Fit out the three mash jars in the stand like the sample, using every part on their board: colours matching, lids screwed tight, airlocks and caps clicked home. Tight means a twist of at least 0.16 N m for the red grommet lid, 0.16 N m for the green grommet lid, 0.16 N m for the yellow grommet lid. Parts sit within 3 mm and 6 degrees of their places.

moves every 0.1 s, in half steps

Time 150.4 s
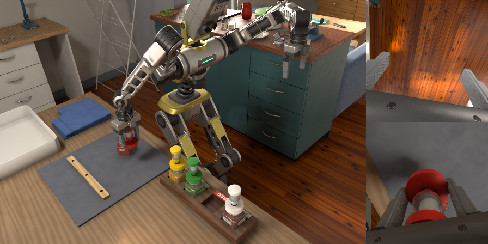C534 R429696509500600501426500433059e480590513 L603643542500600500576500565110e607601613

R529580460498514499500e484540458
R512590483498516499500
R504576495498512499500
R500552500500508500500
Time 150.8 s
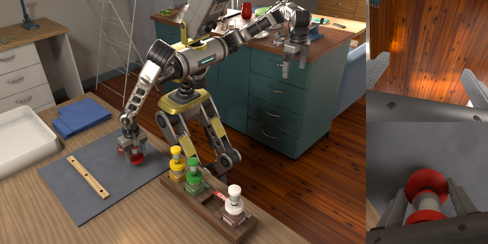C534 R433715504500600500419500441059e473598504 L603643542500600500576500565110e607601613

R499530502
R500518500
R500512500
R499510502
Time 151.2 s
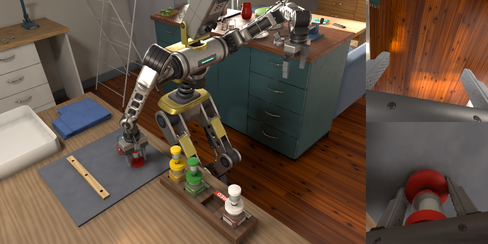C534 R433719504500600501419500442059e469601501 L603643542500600500576500565110e607601613

R500510500
R500508500
R500504500
R500500500500500500515
